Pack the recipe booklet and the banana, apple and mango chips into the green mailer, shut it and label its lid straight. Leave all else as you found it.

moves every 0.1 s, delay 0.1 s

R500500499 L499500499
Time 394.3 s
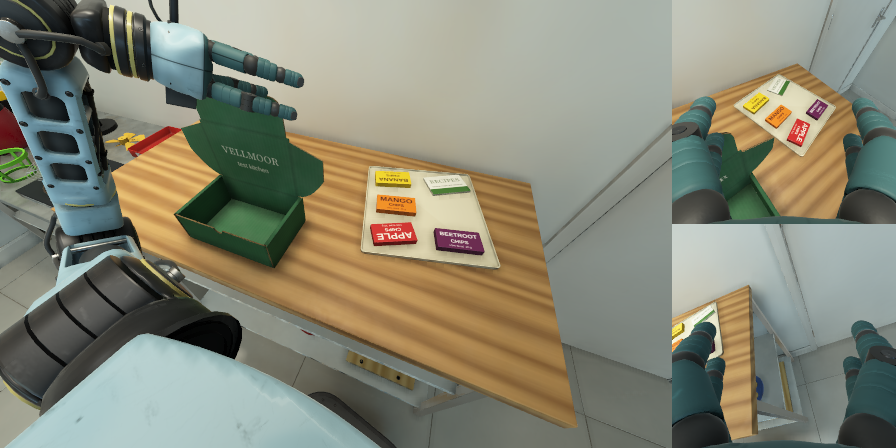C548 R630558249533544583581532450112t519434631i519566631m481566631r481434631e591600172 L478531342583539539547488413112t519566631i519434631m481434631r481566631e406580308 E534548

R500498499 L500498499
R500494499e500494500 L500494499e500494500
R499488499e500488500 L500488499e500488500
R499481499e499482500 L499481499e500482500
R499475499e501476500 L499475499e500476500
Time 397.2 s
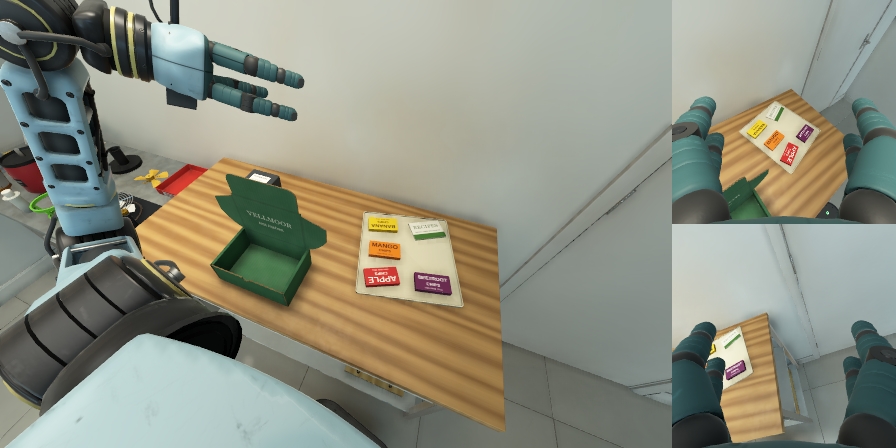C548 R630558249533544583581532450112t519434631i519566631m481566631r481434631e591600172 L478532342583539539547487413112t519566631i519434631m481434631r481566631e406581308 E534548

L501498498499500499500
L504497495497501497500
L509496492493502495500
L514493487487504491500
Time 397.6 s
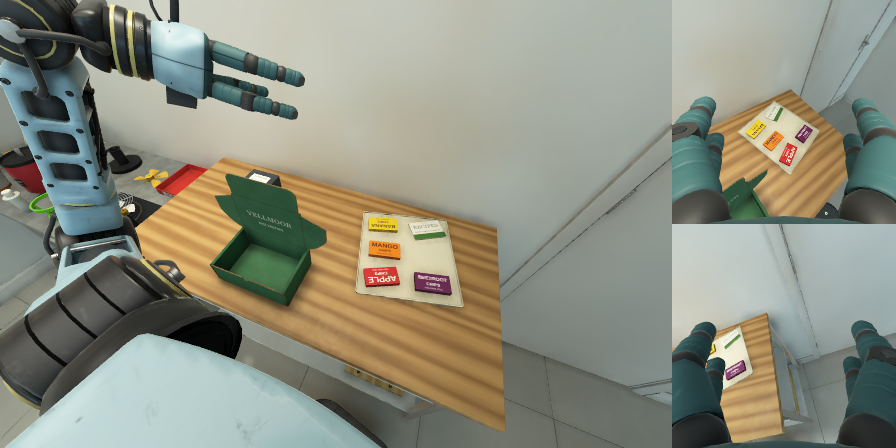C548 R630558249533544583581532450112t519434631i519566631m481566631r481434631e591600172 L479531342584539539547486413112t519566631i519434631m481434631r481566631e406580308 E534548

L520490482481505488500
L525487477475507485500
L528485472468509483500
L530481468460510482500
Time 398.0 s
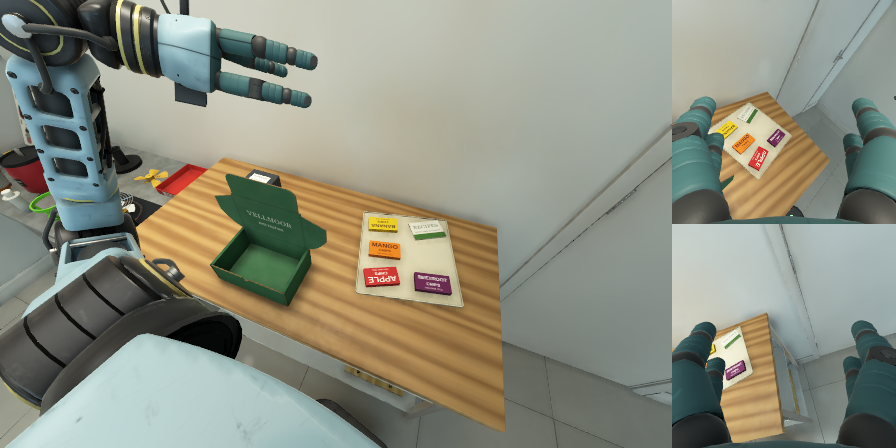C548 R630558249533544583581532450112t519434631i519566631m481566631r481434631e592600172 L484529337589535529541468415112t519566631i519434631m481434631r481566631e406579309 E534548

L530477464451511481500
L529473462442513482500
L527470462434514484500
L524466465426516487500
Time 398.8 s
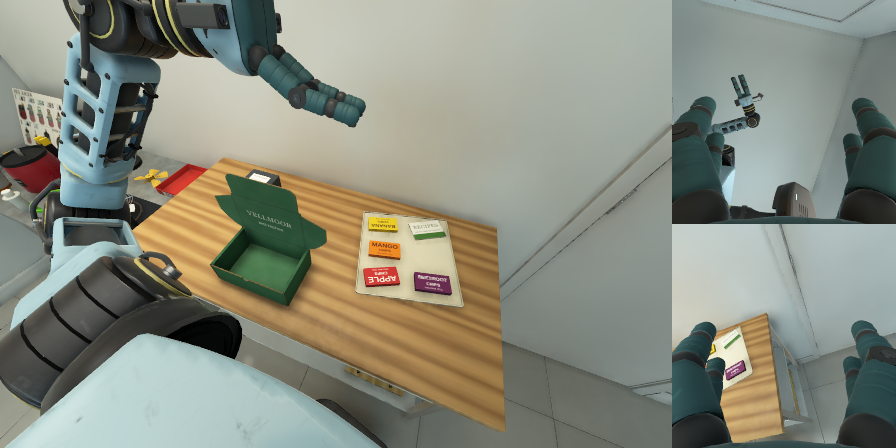C548 R630558249533544583581532450112t519434631i519566631m481566631r481434631e592600172 L505508313597495474503405530112t519566631i519434631m481434631r481566631e405570313 E534548

L515464520394524504500e499486504
L515471537390525505500e499486503
L512476554385527501500e499488502
L502476569381528492500e500494502
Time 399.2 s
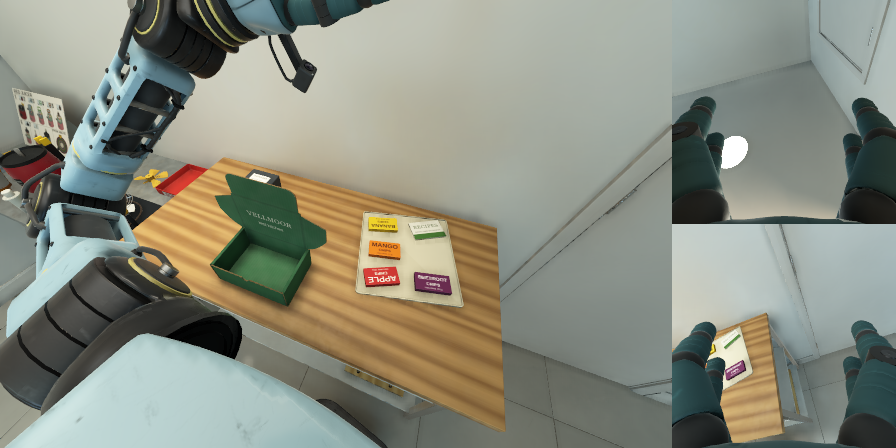C548 R630558249533544583581532450112t519434631i519566631m481566631r481434631e592600172 L510495318590463476524495597112t519566631i519434631m481434631r481566631e404564314 E534548

L484474574387525482500e505506503
L467476570400520475500e507519503
L457486560413516474500e513528504
L456501550420513477500e514532504
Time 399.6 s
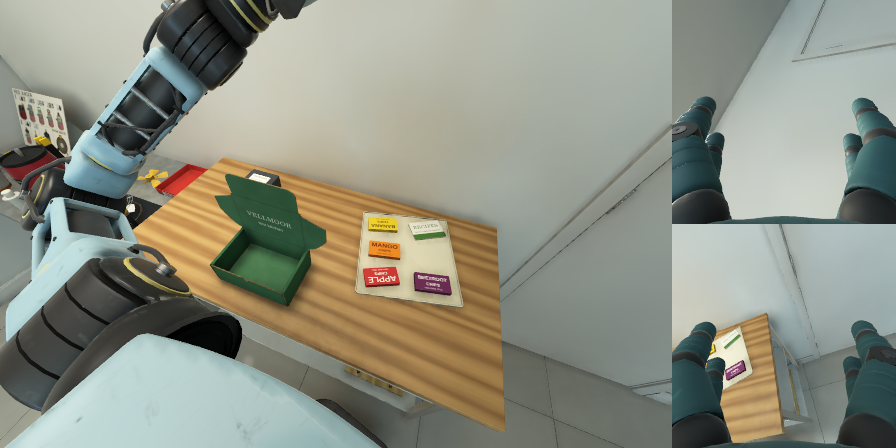C548 R630558249533544583581532450112t519434631i519566631m481566631r481434631e591600172 L506485342579441517555580523112t519566631i519434631m481434631r481566631e405564315 E534548

L461518541426511484500e515528504
L469534529432510492500e514521504
L476543515438509499500e510514504
L480547501445509504500e508508504
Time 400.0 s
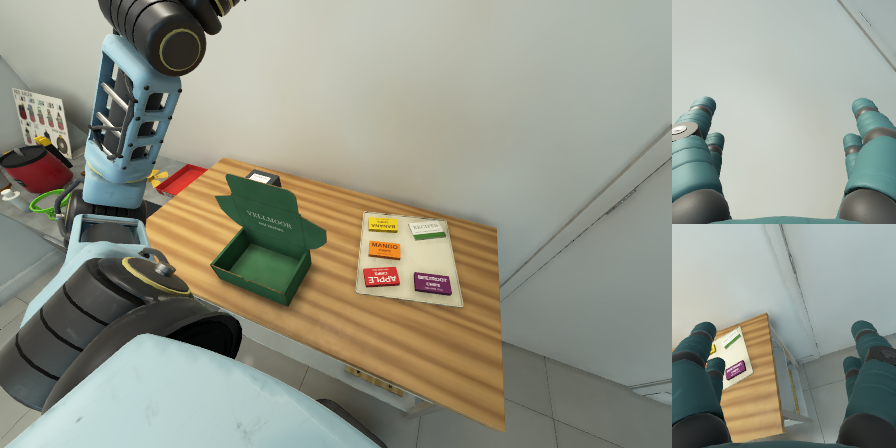C548 R630558249533544583581532450112t519434631i519566631m481566631r481434631e591600172 L493489359572458555569552450112t519566631i519434631m481434631r481566631e409573316 E534548

L483547488451509507500e505504503
L483546479457510509500e505503502
L484543473463510511500e504502502
L483539470469509512500e503501502
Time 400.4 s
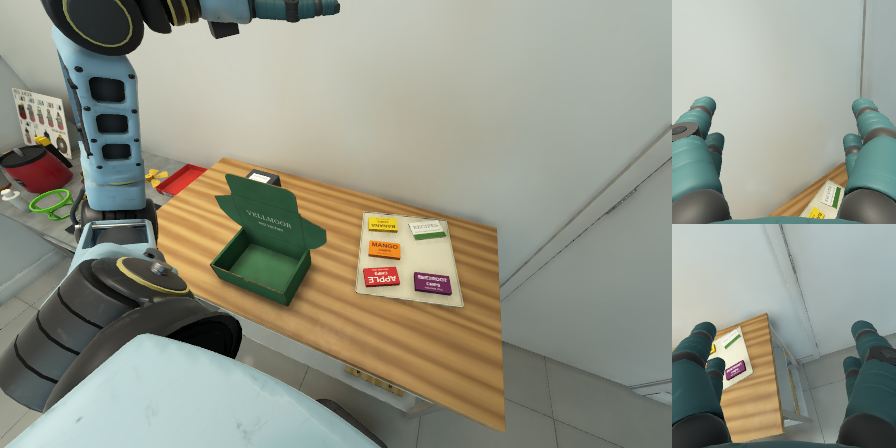C548 R630558249533544583581532450112t519434631i519566631m481566631r481434631e591600172 L487506358580498560560515421112t519566631i519434631m481434631r481566631e412577317 E534548

L484535470474508512500e502500502
L484529472479507512500e501499502
L485524476483507510500e501499501
L487518480488505509500e500499501
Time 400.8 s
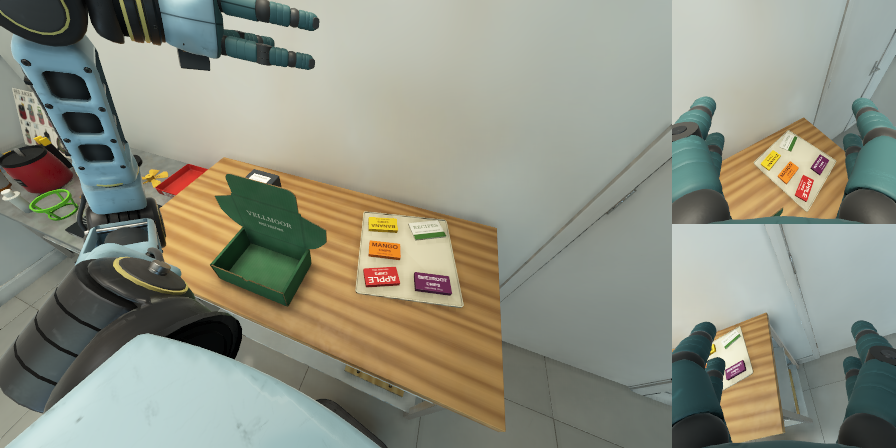C548 R630558249533544583581532450112t519434631i519566631m481566631r481434631e592600172 L483518349584523549552496414112t519566631i519434631m481434631r481566631e414578318 E534548

L491512486492504506500e501499501
L494507491495502504500
hold
hold
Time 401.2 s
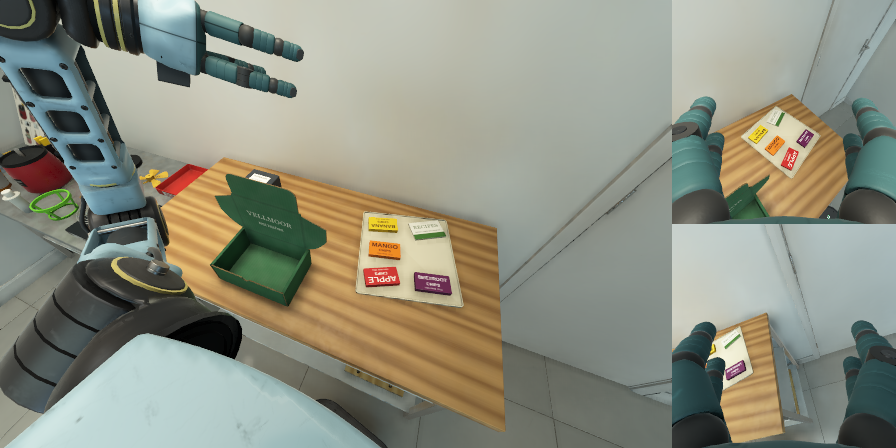C548 R630558249533544583581532450112t519434631i519566631m481566631r481434631e591600172 L479525343584537540547488413112t519566631i519434631m481434631r481566631e414578318 E534548

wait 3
L499499498
hold
hold
L499499498
hold
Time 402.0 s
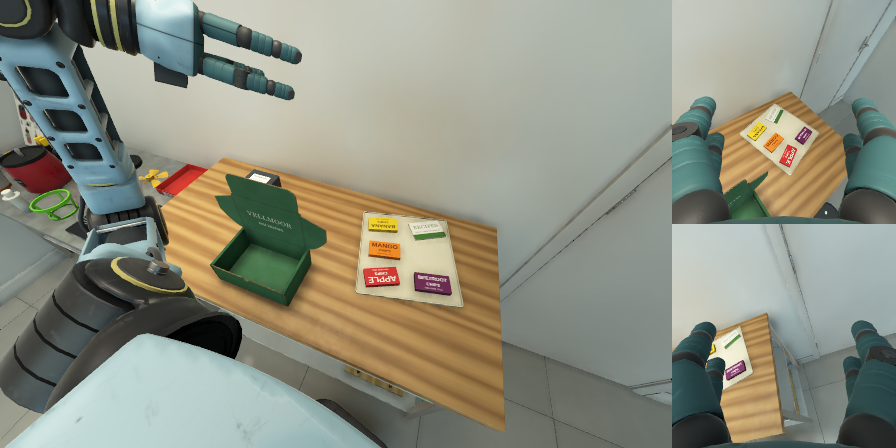C548 R630558249533544583581532450112t519434631i519566631m481566631r481434631e591600172 L478525342583539539547487413112t519566631i519434631m481434631r481566631e414578318 E534548

hold
R501502499
R509514503496501501500
R525541508489501502500
R540579513478502503500e496498492
R546618510468501503500e493499490
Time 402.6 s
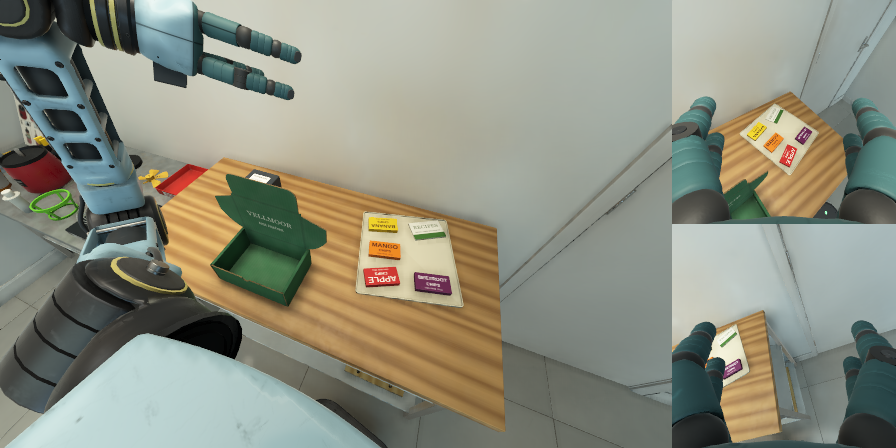C548 R632560250534546582580531449112t519434631i519566631m481566631r481434631e591600171 L478525342583539539547487413112t519566631i519434631m481434631r481566631e414578318 E534548

R539642500460499502500e492499489
R524641487460497501500
R510611481467496500500
R501566484480497500500
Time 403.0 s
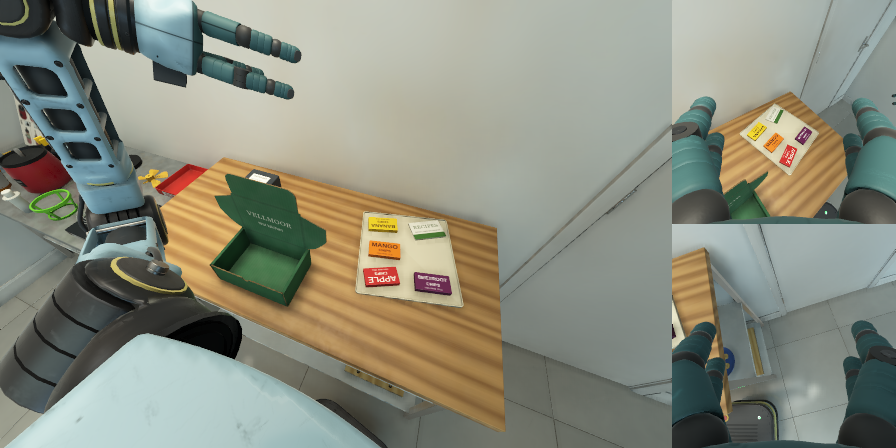C548 R647606252531577556580510441112t519434631i519566631m481566631r481434631e588600167 L478525342583539539547487413112t519566631i519434631m481434631r481566631e414578318 E534548

R499529491
hold
R499501499499500500500
hold
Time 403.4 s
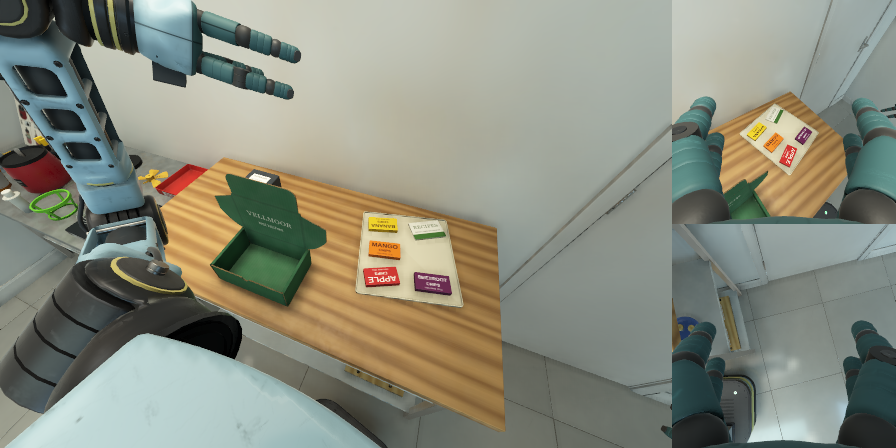C548 R647623248530585542582500442112t519434631i519566631m481566631r481434631e587599166 L478525342583539539547487413112t519566631i519434631m481434631r481566631e414578318 E534548

hold
hold
hold
R499499498
R499499498
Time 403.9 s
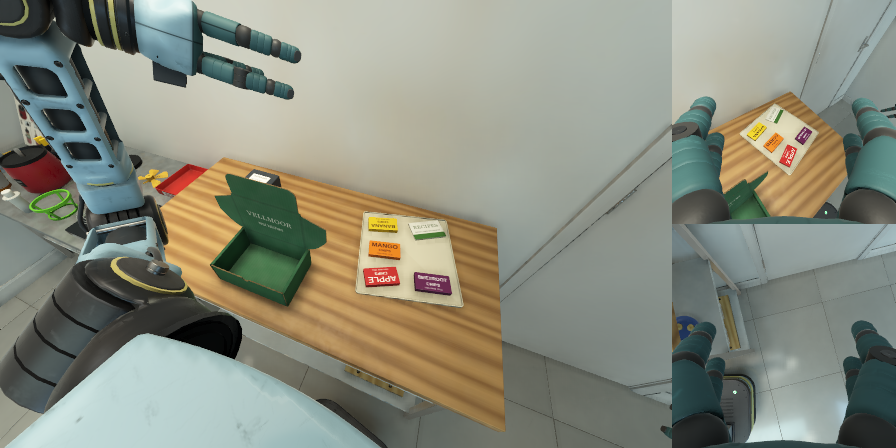C548 R647623248530586542582500442112t519434631i519566631m481566631r481434631e587599166 L478525342583539539547487413112t519566631i519434631m481434631r481566631e414578318 E534548

hold
hold
hold
B501503505
B503509517
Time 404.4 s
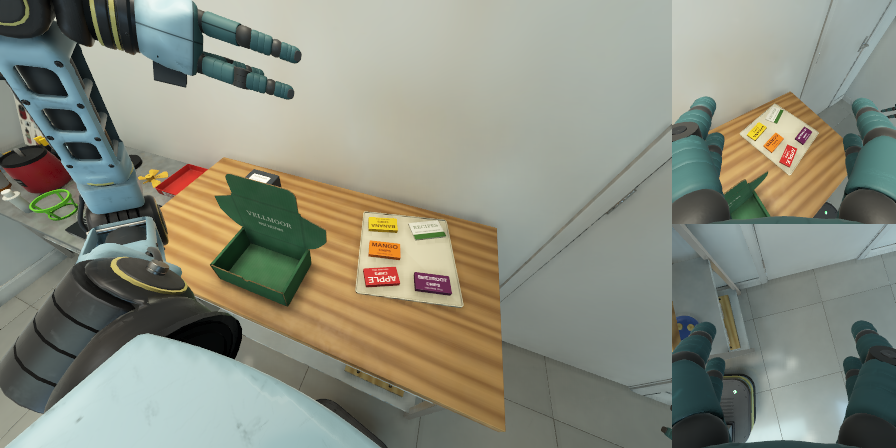C548 R647623247530586542582500442112t519434631i519566631m481566631r481434631e587599166 L478525342583539539547487413112t519566631i519434631m481434631r481566631e414578318 E534548

B506518532
B508526547
B510533559
B511538567
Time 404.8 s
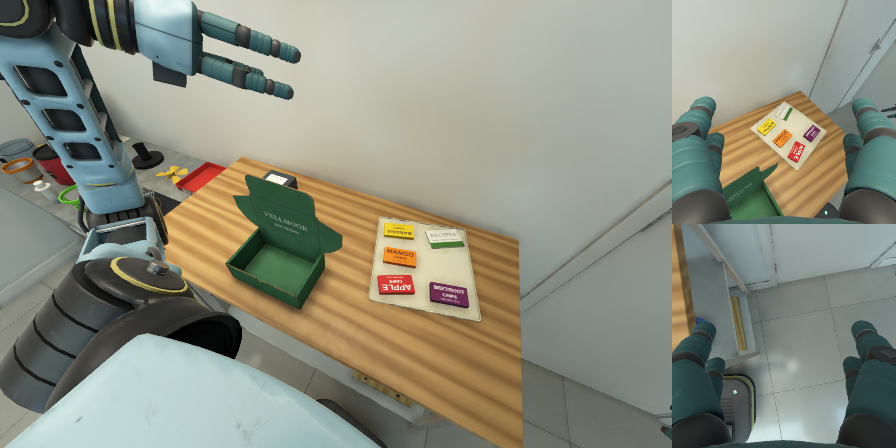C548 R646623248530586542582500442112t519434631i519566631m481566631r481434631e586599167 L478525342583539539547488413112t519566631i519434631m481434631r481566631e412578319 E534548

B511541572
B511542573
B511540571
B511537565
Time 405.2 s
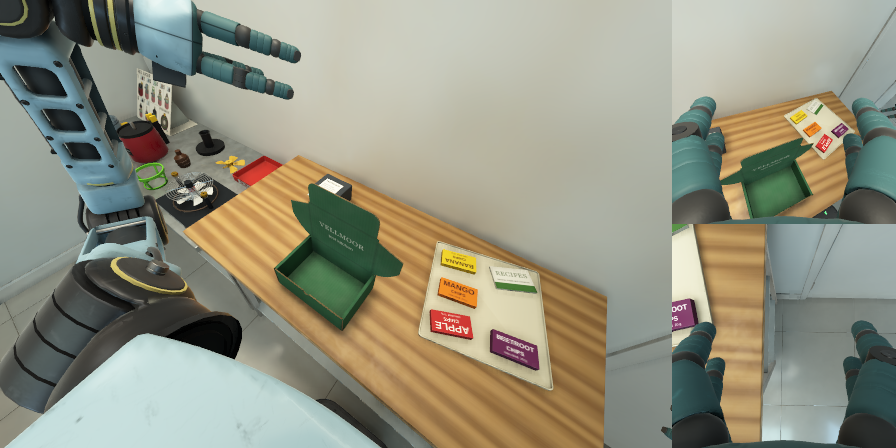C548 R647623247530586542582500442112t519434631i519566631m481566631r481434631e587599165 L478525342583539539547487413112t519566631i519434631m481434631r481566631e413578317 E534548

B509532556
B507525544
B505516530
B503507514
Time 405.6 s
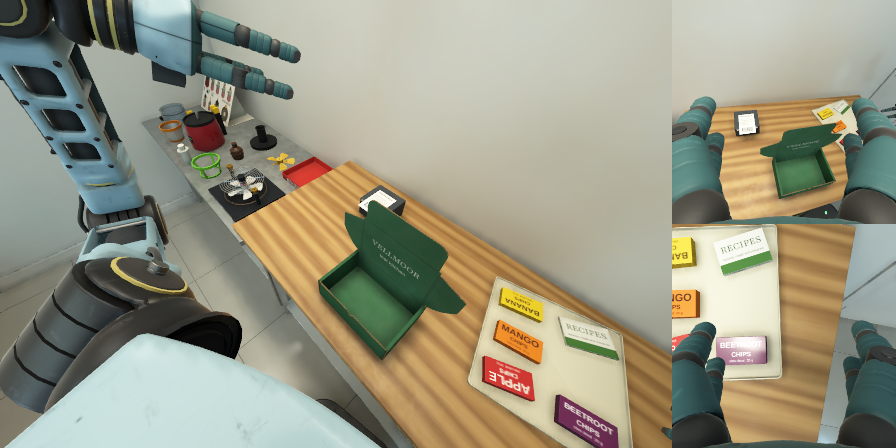C548 R647622247530586542582499442112t519434631i519566631m481566631r481434631e588599164 L478525342583539539547487413112t519566631i519434631m481434631r481566631e415578317 E534548

hold
hold
hold
hold
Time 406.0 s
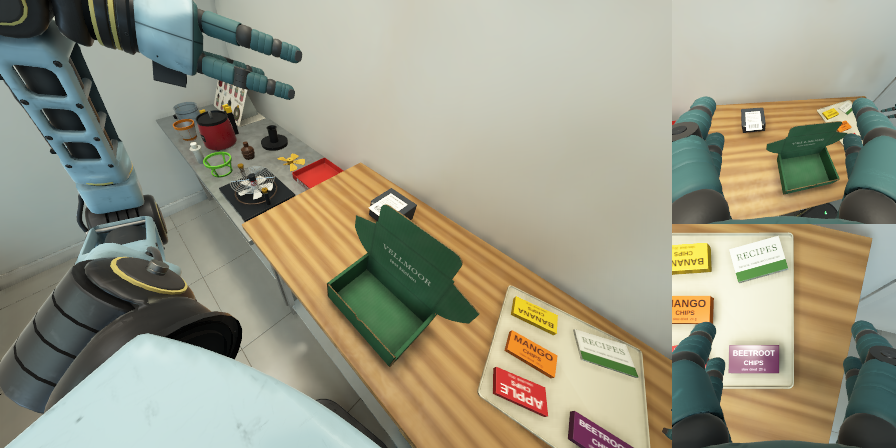C548 R647623247530586542581500442112t519434631i519566631m481566631r481434631e587599166 L478525342583539539547487413112t519566631i519434631m481434631r481566631e414577318 E534548

hold
hold
hold
hold
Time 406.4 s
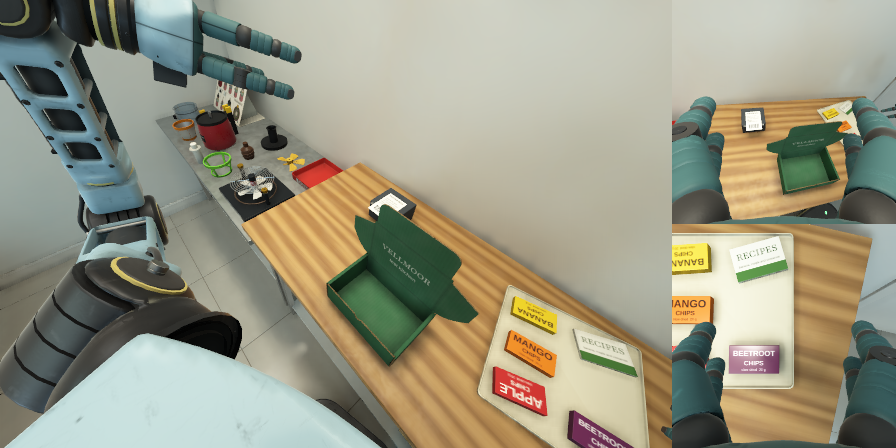C548 R647622247530586542582500442112t519434631i519566631m481566631r481434631e587599166 L478525342583539539547487413112t519566631i519434631m481434631r481566631e414578318 E534548

E499500
E486504
E459512
E424523
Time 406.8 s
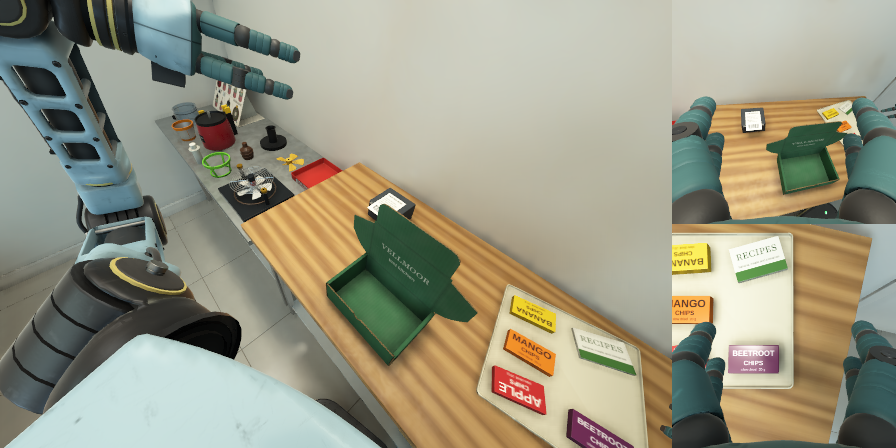C548 R647623249529586542582500443112t519434631i519566631m481566631r481434631e588599167 L477525342583539540548487413112t519566631i519434631m481434631r481566631e413578317 E534549

E395532
E382536
E387534
E412526
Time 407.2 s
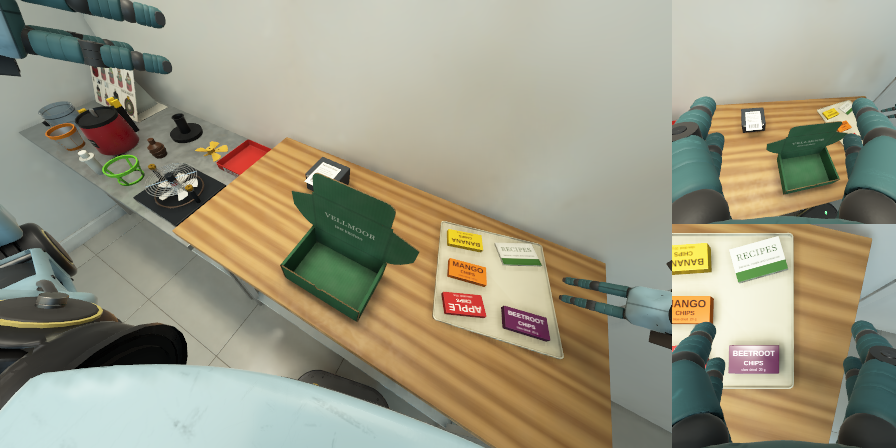C555 R631620302512586550597500477112t519434631i519566631m481566631r481434631e606597204 L439523327563539568576487437112t519566631i519434631m481434631r481566631e388576281 E513555

E447516
hold
hold
hold
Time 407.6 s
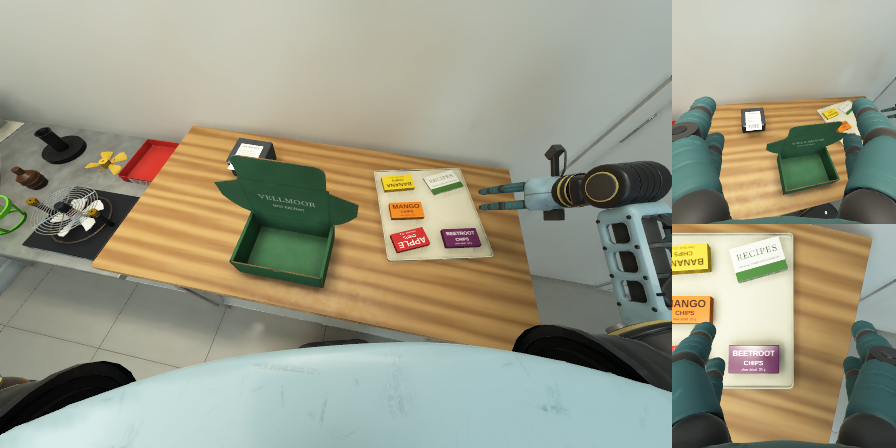C560 R605619338497586551600500506112t519434631i519566631m481566631r481434631e609596237 L414522307541539583591487461112t519566631i519434631m481434631r481566631e379574248 E496560

hold
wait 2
R496504510500498500500
R492510523500496500500
R487517538500493500500
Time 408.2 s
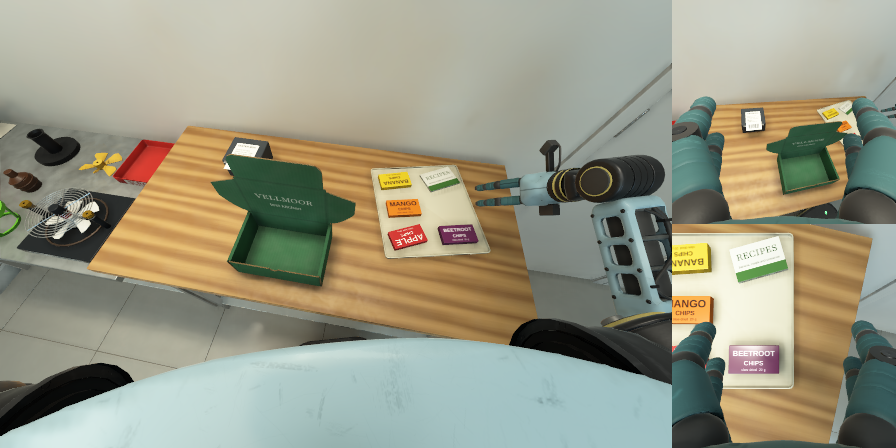C560 R603619341496586551600500508112t519434631i519566631m481566631r481434631e609595240 L413522305539539583592487463112t519566631i519434631m481434631r481566631e379574246 E495560

R484521548500491500500
R481524554500490500500
R481524556500490500500
R480524556500490500500
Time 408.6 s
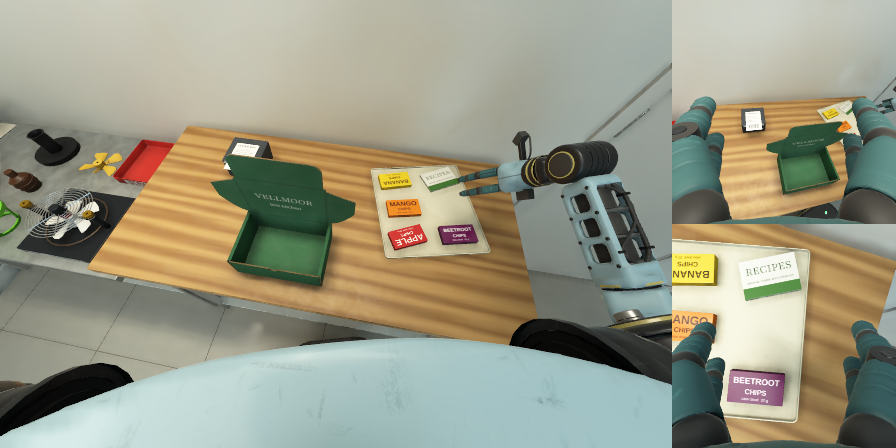C560 R598626356491586550599500517112t519434631i519566631m481566631r481434631e610595254 L413522305539539583592487463112t519566631i519434631m481434631r481566631e379574246 E495560

R480523555500490500500
R481525552500490500500
R482526548501491499500
R485529538501494499500
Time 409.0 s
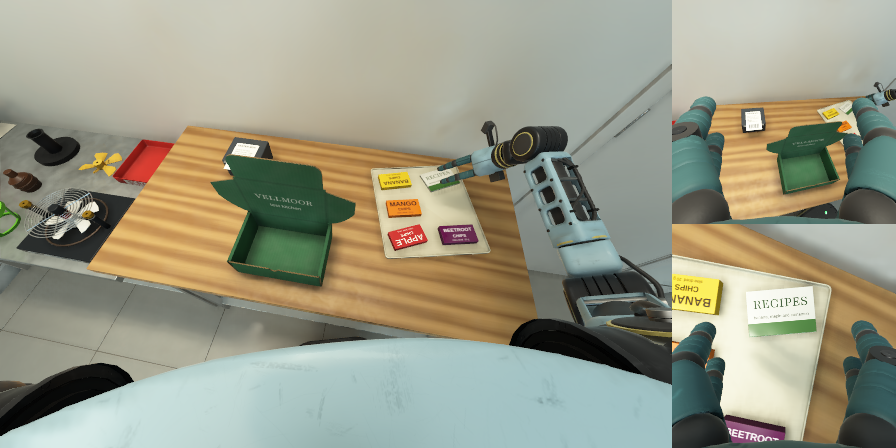C560 R591635374485587547596501528112t519434631i519566631m481566631r481434631e602595272 L413522305539539583592487463112t519566631i519434631m481434631r481566631e379574245 E495560

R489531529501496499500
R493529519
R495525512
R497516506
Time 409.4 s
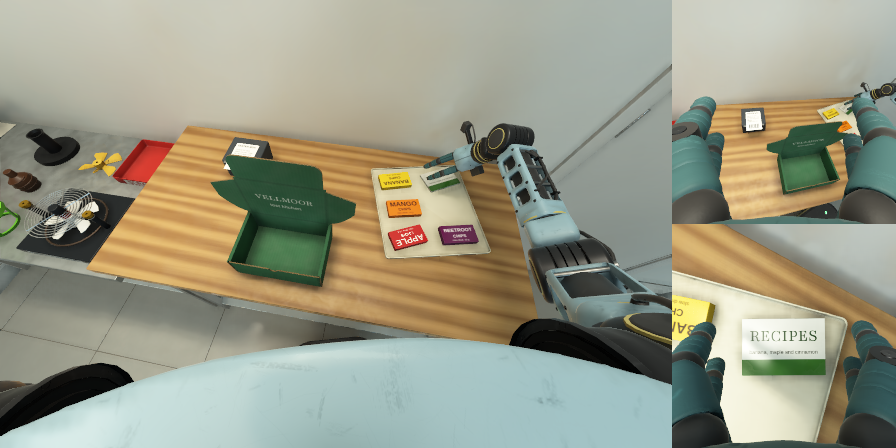C560 R587645386483587546594500534112t519434631i519566631m481566631r481434631e593594284 L413522305539539583592487463112t519566631i519434631m481434631r481566631e379574245 E495560

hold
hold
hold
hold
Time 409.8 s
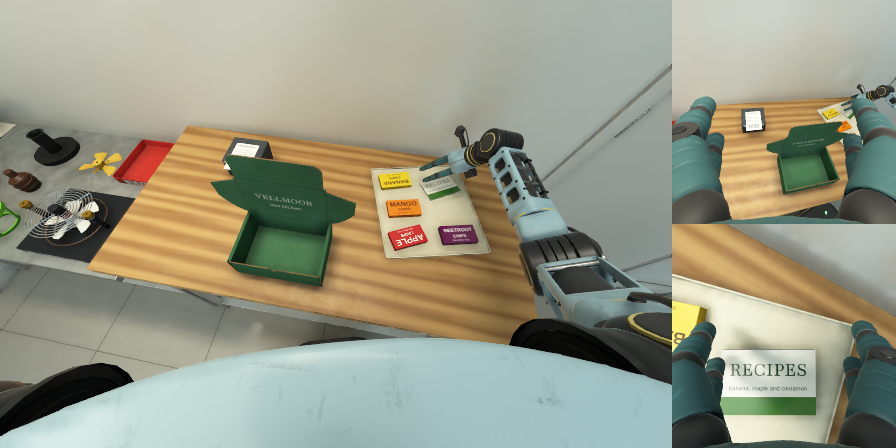C560 R586649388483587547594500534112t519434631i519566631m481566631r481434631e590594286 L413522305539539583592487463112t519566631i519434631m481434631r481566631e379574245 E495560

hold
R499496490
R498492479
R496488466500501500500
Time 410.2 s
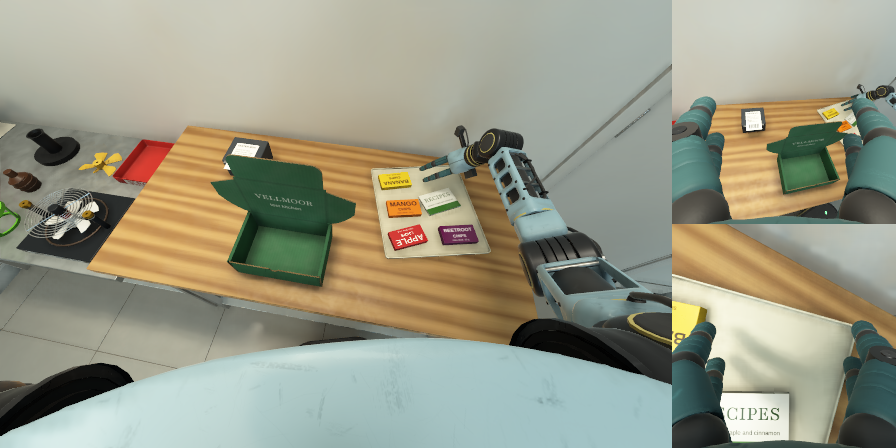C560 R586649387483587547594500534112t519434631i519566631m481566631r481434631e591595285 L413522305539539583592487463112t519566631i519434631m481434631r481566631e379574245 E495560

R495487460
R494492465500501501500
R494501476
R495509490
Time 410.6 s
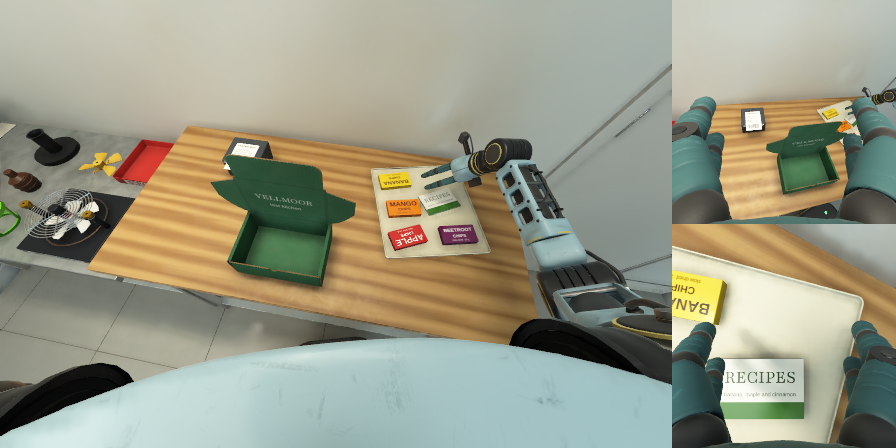C560 R585646377484587547594499533112t519434631i519566631m481566631r481434631e597598273 L413522305539539583592487463112t519566631i519434631m481434631r481566631e379574245 E495560

R496513499
R497510502
R499505501
hold
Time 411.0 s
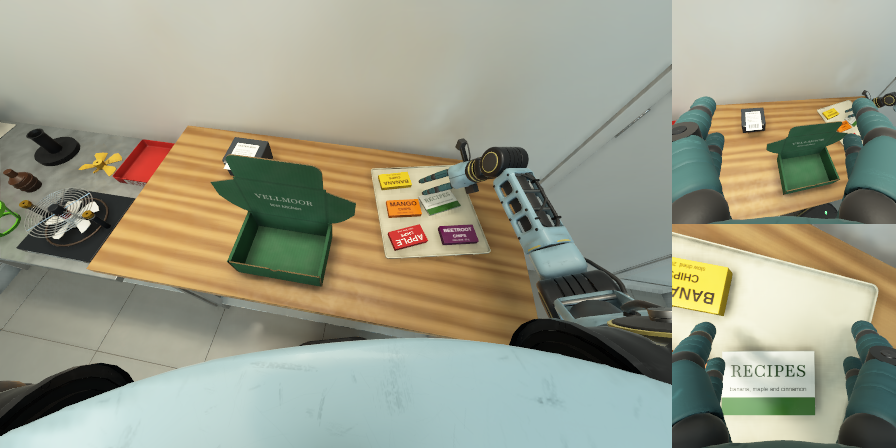C560 R583649374483587547594500533112t519434631i519566631m481566631r481434631e597600271 L413522305539539583592487463112t519566631i519434631m481434631r481566631e379574245 E495560

hold
hold
hold
hold
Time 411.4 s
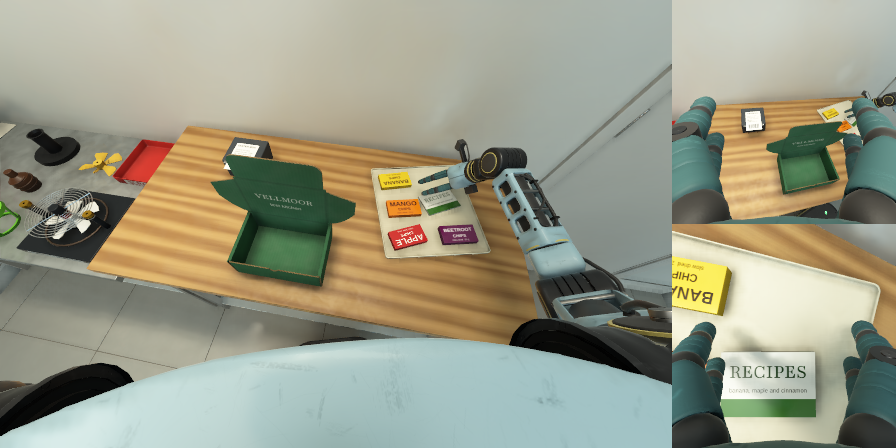C560 R583649374483587547594500533112t519434631i519566631m481566631r481434631e597600272 L413522305539539583592487463112t519566631i519434631m481434631r481566631e379574246 E495560

hold
R500499500
hold
hold
R501500499
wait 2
R498499489500501500500
R495500479
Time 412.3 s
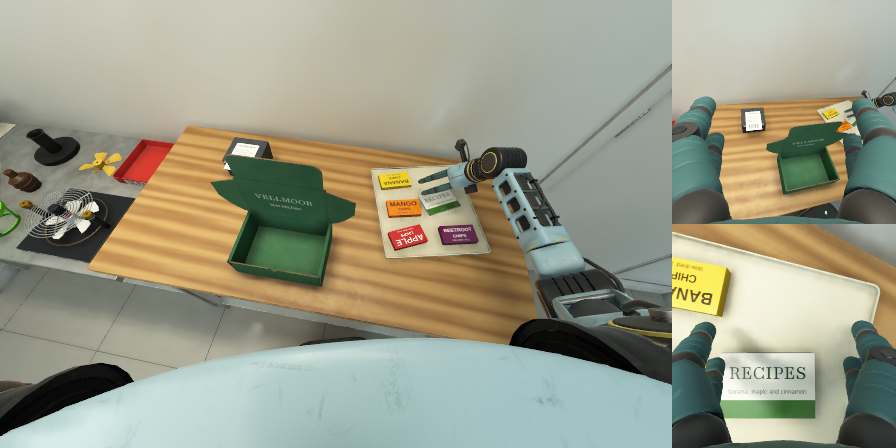C560 R583649374483587547594500533112t519434631i519566631m481566631r481434631e597600272 L413522305539539583592487463112t519566631i519434631m481434631r481566631e379574245 E495560

R494502474
R495505477
R497509486
R498513494
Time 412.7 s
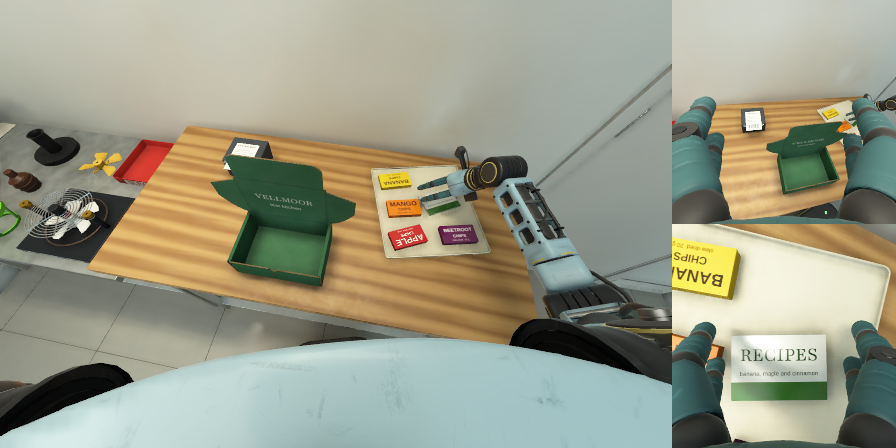C560 R582650368484587547595500532112t519434631i519566631m481566631r481434631e599601265 L413522305539539583592487463112t519566631i519434631m481434631r481566631e379574245 E495560

R499516499
R500516500
R499515499
R499514499r500504502
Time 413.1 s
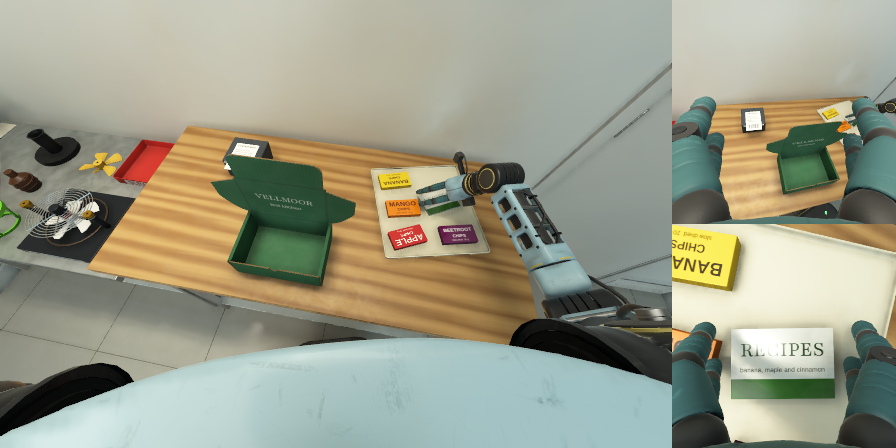C560 R581653367483586547595502532112t519434631i519566631m481566631r481431630e598602265 L413522305539539583592487463112t519566631i519434631m481434631r481566631e379574246 E495560

hold
Rr500508504
Rr500509504
Rr500511505
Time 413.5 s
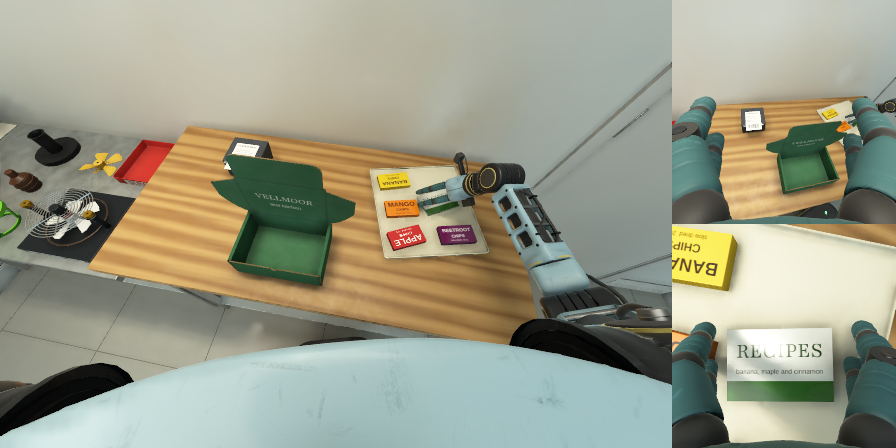C560 R581654367480586546595505532112t519434631i519566631m481566631r481428628e598602266 L413522305539539583592487463112t519566631i519434631m481434631r481566631e379574246 E495560

R498508499r500512505
R498505499r500514505
R499502499r500514505
R500499500r500514505
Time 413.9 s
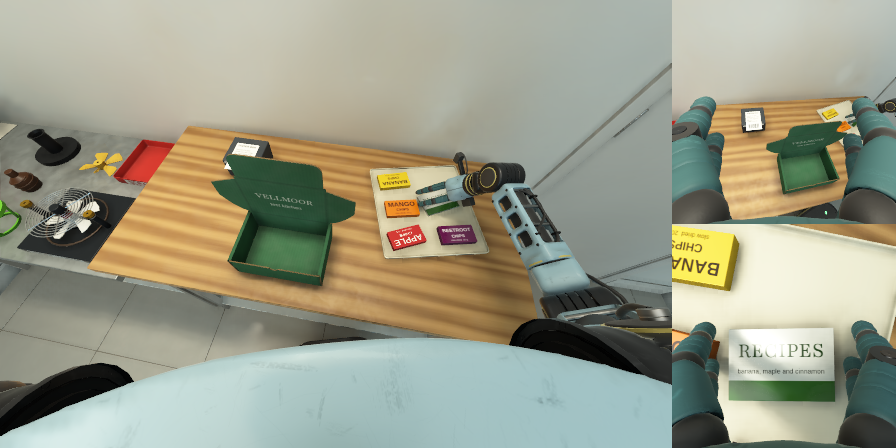C560 R581654367480587546595505532112t519434631i519566631m481566631r481430629e598602266 L413522305539539583592487463112t519566631i519434631m481434631r481566631e379574246 E495560

R500498500t500512500i500488500m500488500r500518502e504498498
Rr500516502
Rt500511500i500489500m500489500r500511500
Rt500509499i500490499m500490499r500508499
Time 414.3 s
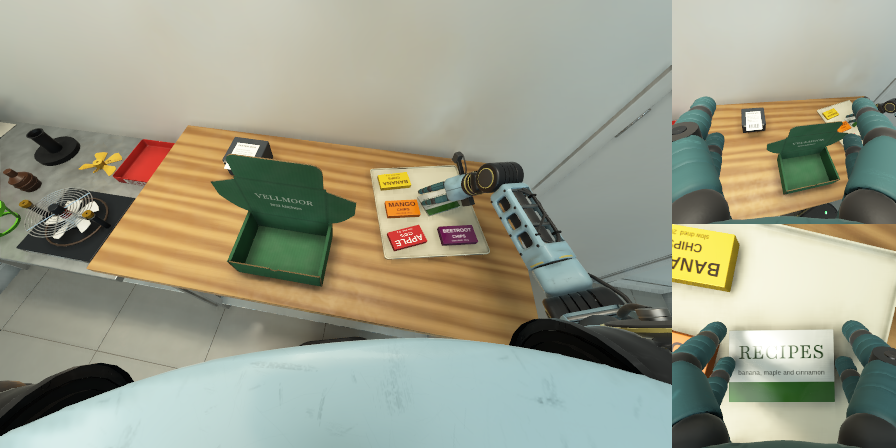C560 R581653367483587547595501532096t519445631i519556632m481556632r481445632e599601265 L413522305539539583592487463112t519566631i519434631m481434631r481566631e379574245 E495560

Rt500505501i500493501m500493501r500507501
Rt500503500i500497500m500497500r500502500
Rt500506500i500491500m500491500r500509500
Rt500516499i500477499m500477499r500522499
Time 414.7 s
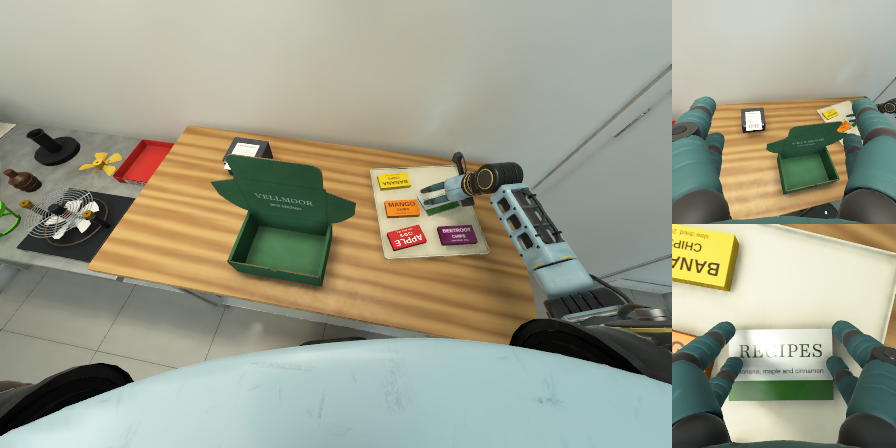C560 R581653367484587547595500532082t519451632i519549632m481549632r481451632e599601265 L413521305539539583592487463112t519566631i519434631m481434631r481566631e379574246 E495560

Rt500503500i500494500m500494500r500505500
Rt500495500i500506499m500506499r500494499
Rm500513499
Rm500509499
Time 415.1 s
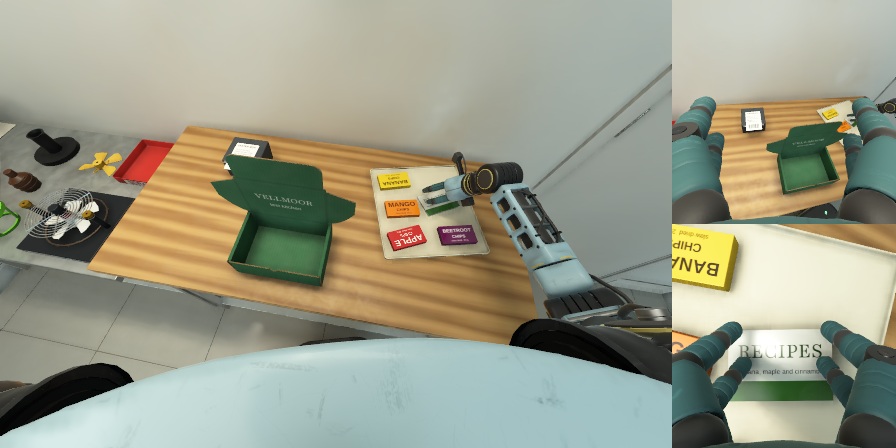C560 R581653367484587547595500532071t519455632i519542632m481542632r481458632e599601265 L413522305539539583592487463112t519566631i519434631m481434631r481566631e379574245 E495560

hold
hold
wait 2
Re505495501
Re514487504
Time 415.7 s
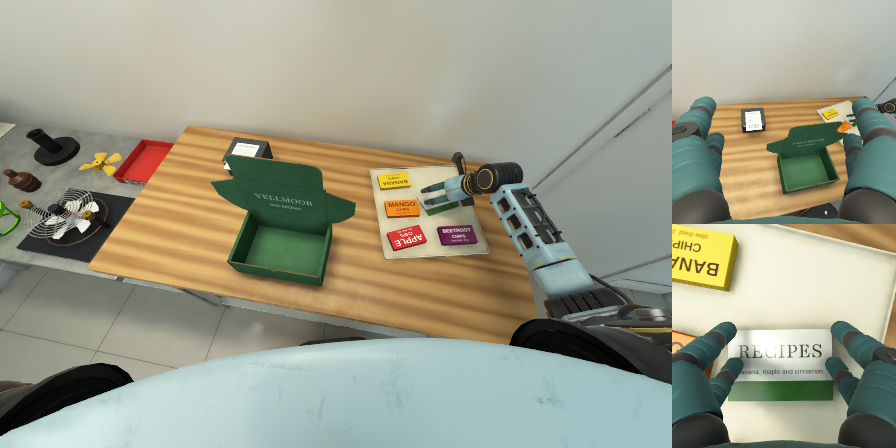C560 R581653367484587547595500532080t519452631i519548631m481548631r481452631e599601265 L413522305539539583592487463112t519566631i519434631m481434631r481566631e379574245 E495560

Re522478506
Re525473508
R501499499e523471509
R501494499e518476508
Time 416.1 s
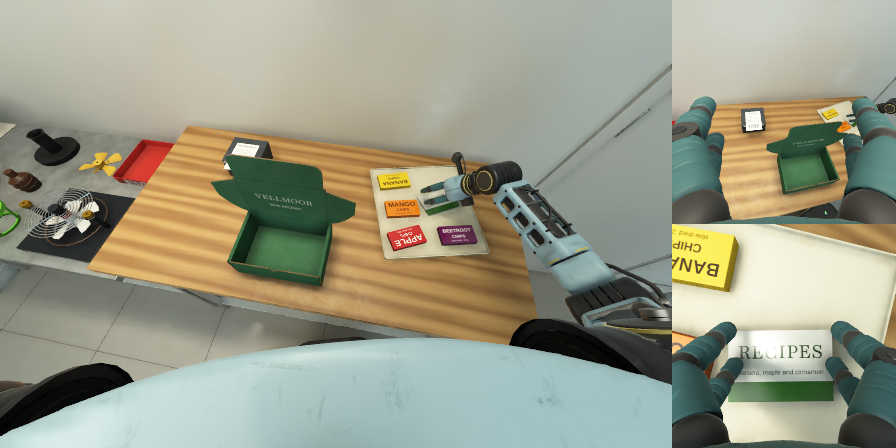C560 R581653367484587547595500532080t519452631i519548631m481548631r481452631e605596266 L413522305539539583592487463112t519566631i519434631m481434631r481566631e379574245 E495560

R501486498e513482504
R498477496500499500500
R494469493500498500500
R484467484499494500500
